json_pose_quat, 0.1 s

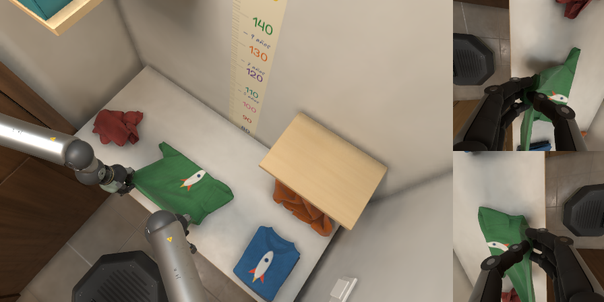R 518 -126 174, 18 1 -98, -98 0 -18, 0, tips 0 -6 142, 23 4 144, 0 12 147, -23 4 144. L 516 129 174, 17 -2 -98, 98 -1 17, 0, tips 0 5 143, 23 -3 144, 0 -13 148, -23 -2 144. Base. Camera 523 -301 1176, 28 21 -94, 62 -79 1
{"right": {"position": [0.518, -0.126, 0.174], "rotation": [0.064, -0.704, 0.705, -0.060], "gripper": 0.000, "thumb": [0.000, -0.006, 0.142], "index": [0.023, 0.004, 0.144], "middle": [0.000, 0.012, 0.147], "ring": [-0.023, 0.004, 0.144]}, "left": {"position": [0.516, 0.129, 0.174], "rotation": [0.068, 0.707, 0.702, 0.056], "gripper": 0.000, "thumb": [0.000, 0.005, 0.143], "index": [0.023, -0.003, 0.144], "middle": [0.000, -0.013, 0.148], "ring": [-0.023, -0.002, 0.144]}, "base": [0.000, 0.000, 0.000]}

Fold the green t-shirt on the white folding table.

{"right": {"thumb": [0.000, 0.001, 0.139], "middle": [0.000, 0.004, 0.144]}, "left": {"position": [0.516, 0.128, 0.174], "rotation": [0.068, 0.705, 0.703, 0.059], "thumb": [0.000, -0.002, 0.139], "index": [0.023, -0.002, 0.144], "middle": [0.000, -0.002, 0.144], "ring": [-0.023, -0.001, 0.144]}}
